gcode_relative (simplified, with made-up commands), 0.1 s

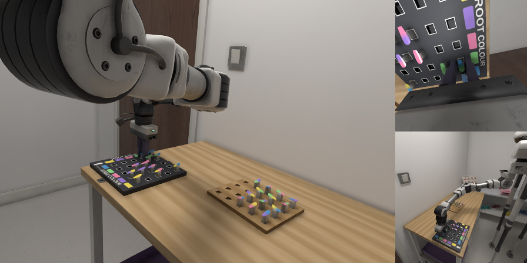R 595 503 30, 1 0 -100, -7 100 0, 22. Base. Camera 163 -272 382, 64 72 -27, 76 -64 9

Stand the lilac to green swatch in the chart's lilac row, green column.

G91 G1 X0.0 Y0.0 Z9.9
